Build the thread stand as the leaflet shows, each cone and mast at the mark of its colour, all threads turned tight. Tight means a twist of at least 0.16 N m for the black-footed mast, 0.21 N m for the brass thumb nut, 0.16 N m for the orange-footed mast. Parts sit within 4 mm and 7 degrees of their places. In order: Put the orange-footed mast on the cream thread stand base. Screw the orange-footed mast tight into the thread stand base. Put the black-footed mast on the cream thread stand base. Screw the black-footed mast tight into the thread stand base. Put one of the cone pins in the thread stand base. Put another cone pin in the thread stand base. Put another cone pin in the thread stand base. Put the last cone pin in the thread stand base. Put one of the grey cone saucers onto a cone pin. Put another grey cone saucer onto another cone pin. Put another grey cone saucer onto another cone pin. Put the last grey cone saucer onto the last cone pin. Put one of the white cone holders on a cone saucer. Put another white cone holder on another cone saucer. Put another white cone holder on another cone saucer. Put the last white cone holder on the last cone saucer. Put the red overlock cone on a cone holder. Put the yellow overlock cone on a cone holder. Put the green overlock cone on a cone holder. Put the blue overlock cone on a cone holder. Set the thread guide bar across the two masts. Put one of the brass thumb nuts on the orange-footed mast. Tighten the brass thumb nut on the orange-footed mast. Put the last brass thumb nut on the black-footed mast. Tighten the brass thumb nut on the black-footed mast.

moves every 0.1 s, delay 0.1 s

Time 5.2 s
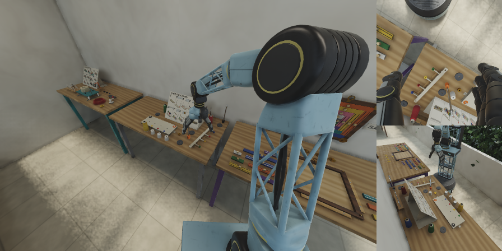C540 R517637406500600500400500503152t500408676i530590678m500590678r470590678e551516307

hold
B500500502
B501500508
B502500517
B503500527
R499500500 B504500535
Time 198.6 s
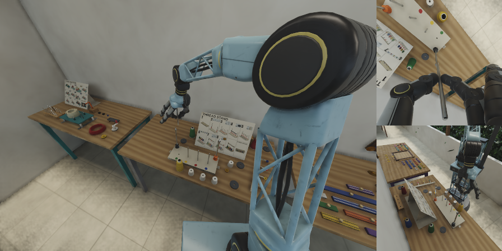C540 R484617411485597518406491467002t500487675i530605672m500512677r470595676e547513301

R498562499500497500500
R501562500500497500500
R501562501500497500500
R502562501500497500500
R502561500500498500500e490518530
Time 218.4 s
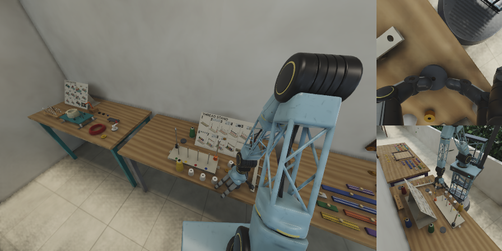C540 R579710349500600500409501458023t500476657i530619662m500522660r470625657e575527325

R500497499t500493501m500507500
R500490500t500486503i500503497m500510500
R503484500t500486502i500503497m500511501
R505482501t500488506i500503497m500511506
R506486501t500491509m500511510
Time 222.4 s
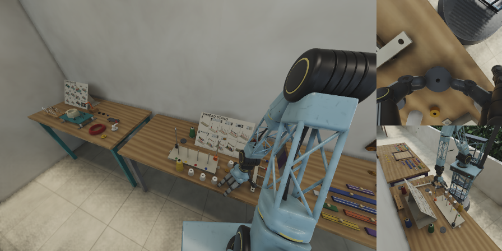C540 R581705350500600500408500462044t500463659i530610668m500531660r470615666e577525320

R492453506500524500500t500503499i500493504m500496499e474473455
R487452511500527500500t500502499e471477457
R483455516500528501500i500499501r500499500e472483464
R478459520499528501500i500502499e476488471
R473465525499528500500i500503498m500497499r500499501e480493481
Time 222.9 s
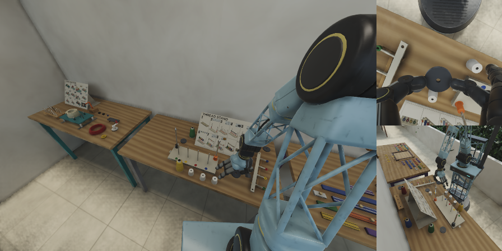C540 R575680355500600501400500508044t500463659i530603672m500531660r470610668e564512298

R468470529499528500500i500503498r500497502
R463474533500528501500i500504498r500498501
R460479536500528501500r500502498
R458482538499527500500i500502499r500501499
R457484539500527500500i500501499
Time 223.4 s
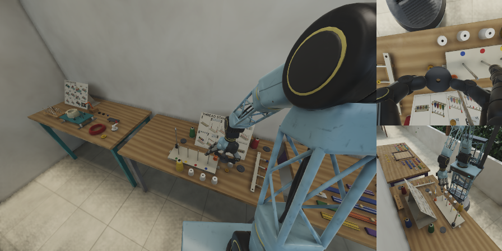C540 R556666372500600500418500558044t500463659i530608669m500531660r470610668e555510293

R457485538500527501500
R458487537500527501500i500501499
R463496533501527501500
R470508527501527501500
R479520519501525501500i500501500r500501499
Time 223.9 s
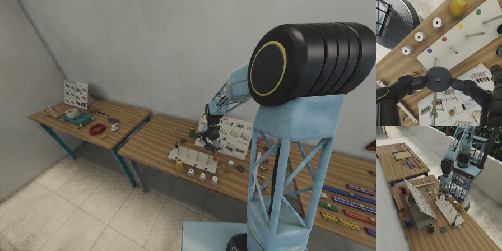C540 R535661391500600500458500591044t500463659i530609668m500531660r470609668e546514303

R488528512500522500500
R494526505500516500500
R498517502501509501500
R501508500501504501500
R501502500501501500500
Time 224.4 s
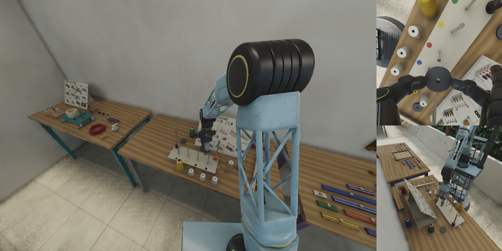C540 R530672396500600499487501599044t500463659i530611668m500531660r470610668e539520315

hold
hold
R494500498
R486500497
R481501497
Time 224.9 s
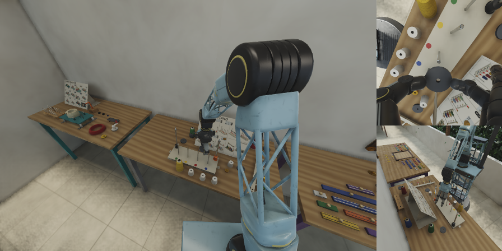C540 R528672396500600500488500599044t500463659i530610668m500531660r470610668e539520315

R480501497
R485501498
R490500498
R496502499
R499505500
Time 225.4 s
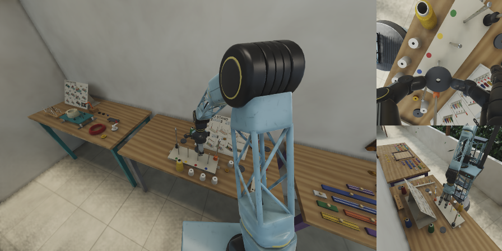C540 R520673394500600500487500599044t500463659i530610668m500531660r470610668e535521314

R500507500
R500507500
R501504500
hold
hold
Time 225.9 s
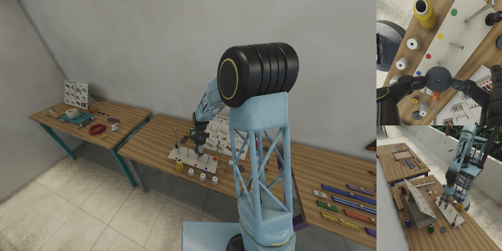C540 R520676394500600500487500599044t500463659i530610668m500531660r470610668e535522316

hold
R500507500
R500516500
R500527500
R500535501
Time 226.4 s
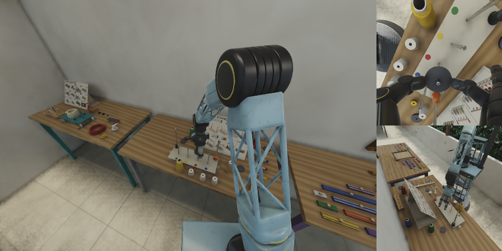C540 R520680395500600500487500599044t500463659i530610668m500531660r470610668e534523318

R500539501
R500538500
R500531499e492515519
R500523499
R500515500
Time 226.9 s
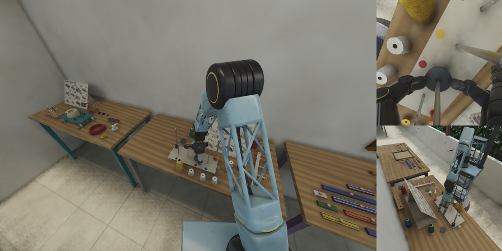C540 R520699395500600500487500599044t500463659i530610668m500531660r470610668e531532331

R501509500
R500504500
hold
R500500500
hold
Ri500500499m500498499
Rt500501500i500500499m500499500
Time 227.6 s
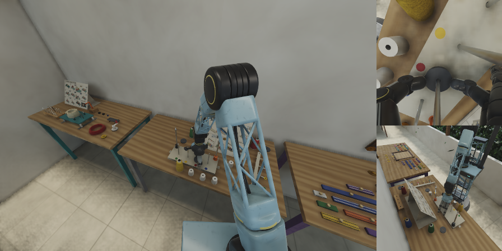C540 R520703395500600500487500599044t500463659i530610668m500531660r470610668e530535334

Rt500500501i500501500m500501500
Rt500499500i500501500
Rt500499501m500502500
Rt500495506i500505496m500506504r500506496
Rt500492511i500510492m500509509r500510493
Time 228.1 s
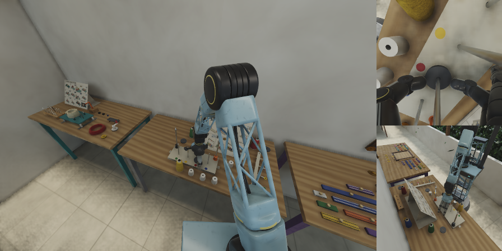C540 R520703395500600500487500599046t500463659i530611668m500532661r470610668e530535334

Rt500495508i500511492r500511492
Rt500498503i500508493r500508494
Rt500499499i500505496r500505496
hold
Rt500502497r500501499
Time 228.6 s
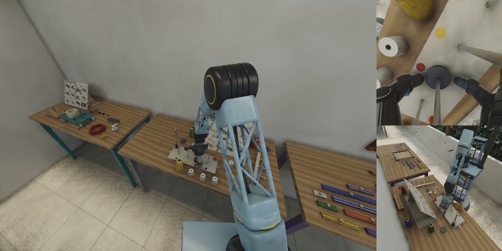C540 R520703395500600500487500599062t500456669i530623658m500541669r470624658e530535334

R500499500
R500491500t500502499
R500480500i500500499r500502498
R500466499
R500457500i500501498
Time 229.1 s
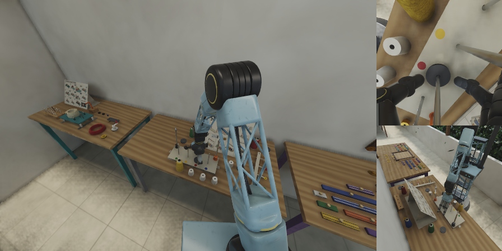C540 R520699395500600500487500599060t500458667i530624658m500541669r470623659e530532331

R501454500i500503497
R501453500500497500500t500499501i500503497m500501501
R504449498499485500500i500503497
R509447495499473500500t500499501
R519455490500466500500i500503497
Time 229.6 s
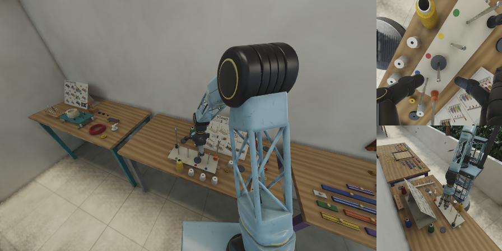C540 R520673394500600501478499598062t500457668i530619662m500542670r470623659e536521314

R528467485500464499500i500506494
R538484480499465499500
R546498477499467500500
R550508476499469500500
R551511478499471499500
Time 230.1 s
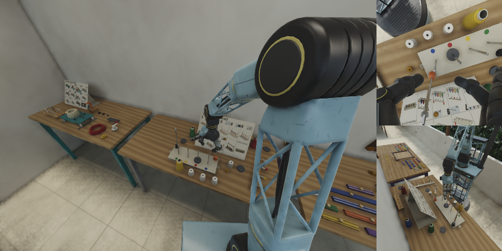C540 R540660384499600501420499560063t500456668i530619662m500542670r470623659e551512298

R552513482500471499500
R554514487500471500500
R555514491499472499500
R555513497500472499500
R554514500500471499500
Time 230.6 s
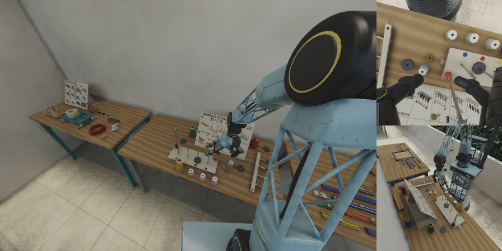C540 R566666377499600500401499515063t500456668i530619662m500542670r470623659e560512298

R554518503500470499500
R551524506500469499500
R544535505500466499500
R535545503501465499500
R522546503501469499500i500503497e529523531
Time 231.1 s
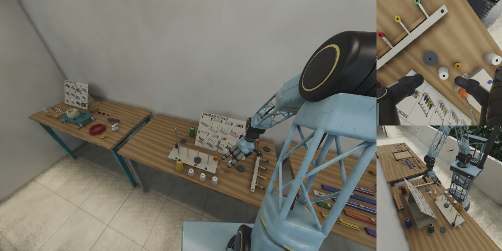C540 R595681379499600499413499452063t500456668i530619662m500542670r470623659e581521312

R510541502501475499500e521521528
R502530500501483499500i500503497e513516520
R500519499500490500500i500503497e506510512
R499508499500496500500e502504506
Ri500505496
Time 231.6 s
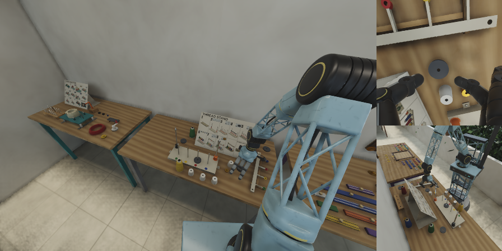C540 R600697379499600500434499425063t500456668i530616664m500542670r470623659e588528321

R500500500
hold
R500501500i500505496
R500508500i500505496
R500516500
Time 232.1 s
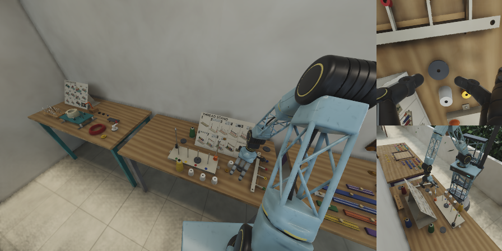C540 R600698379500600500435500424063t500456668i530621660m500542670r470623659e588529321

R500520501
R500519501
R499515500i500502498
R500510500t500502497m500498497r500502498
R500506499t500505492i500502498m500494492
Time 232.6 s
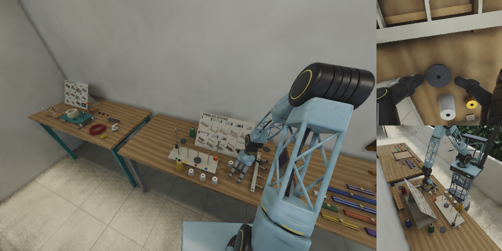C540 R600707379500600500434500424063t500456668i530623659m500542670r470623659e590534328

R500505499t500505493
R500504500t500503495m500495493r500502498
R500504500t500502497m500496496
R500503500m500496498
R500502500t500501498m500496499
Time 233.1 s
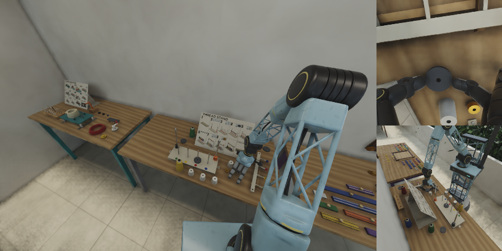C540 R600710379500600500435500424048t500462660i530622659m500534661r470622660e591536330

R500501500t500502499m500499500
Rt500500503i500502498m500497499
Rt500503503i500500499m500494498r500501499
Rt500504501i500498501m500493498r500499501
Rt500503499i500499501m500494498r500498501
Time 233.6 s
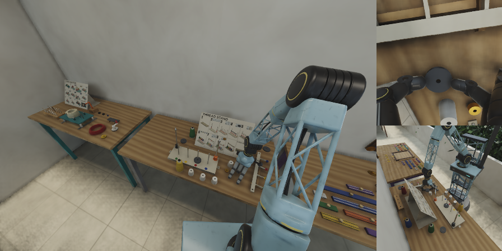C540 R600710379500600500434500424046t500463660i530620661m500532660r470621660e591536331

hold
R500501500500500500500t500503499i500503498r500499500
Rt500504499i500501499m500493498r500495504
Ri500499501m500492498r500494504
R500498500t500505499i500497502m500491498r500493505
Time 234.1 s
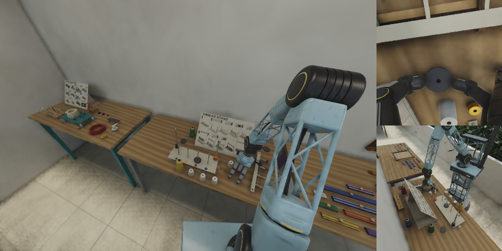C540 R600710379500600500434500424046t500463660i530619662m500532660r470618662e591536331

R500494500t500506498i500495504m500490497r500492505
R500490500i500493505r500492505
R500484500t500505497i500492506m500493498r500492505
R500472499t500504498i500493505m500495499r500492505
R499458499r500493504
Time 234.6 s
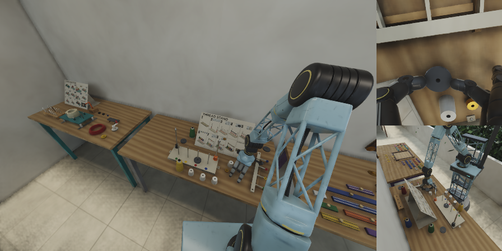C540 R600705379500600500434500424045t500463659i530611668m500531660r470605671e590531324

R496448497t500503498i500501499m500495498e483472462
R492447495m500496498r500499500
R487455492499501500500m500496499r500503498
R484466488499504500500t500502499i500500499r500505497
R480477487500513500500m500497499r500506497
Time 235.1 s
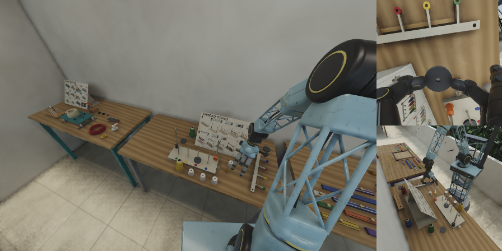C540 R596679377500600501433501425044t500463659i530610668m500531661r470601673e579518305

R477483485500523501500i500499501r500505498
R476487484499527501500i500499501r500504498
R474491483499528500500i500499500
R472493483499528500500i500501499r500502499
R471493486500528501500i500501499r500502499
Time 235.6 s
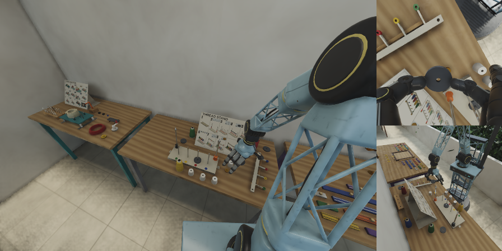C540 R584672369500600500410501457044t500463659i530608670m500531661r470608670e570513297

R473493491500528501500i500501499
R474494495499528500500
R474494502499527500500
R475494507500527501500
R477494512500528501500
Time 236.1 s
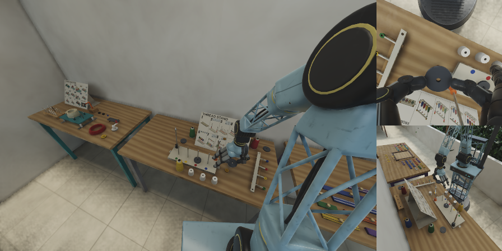C540 R569668365501600500400501508044t500463659i530609668m500531661r470610669e561510291

R478493517500528501500
R479494523500527501500
R480494527500527500500
R480494530500527500500
R481494530500528501500
